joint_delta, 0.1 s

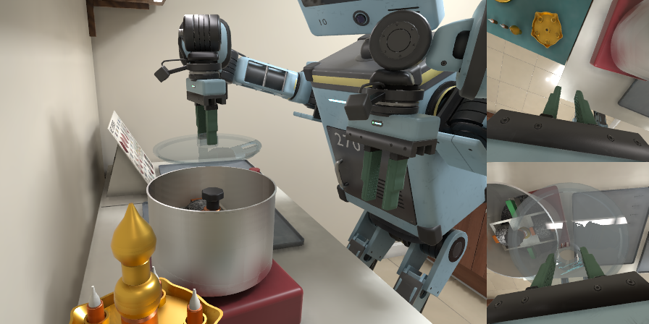R joints 128 16 -85 81 104 -102 67, 514 -49 1102, -3 0 -100, 0 -100 0, 47. L joints 152 66 -111 123 -70 94 -124, 389 313 1078, 0 0 -100, 2 -100 0, 27. Torso joints 431. Base. Camera 770 636 1261, -43 -86 -28, -90 44 2

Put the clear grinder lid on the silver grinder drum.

R491390499371477506433494 L495501497501496495499500 T503 B500500500
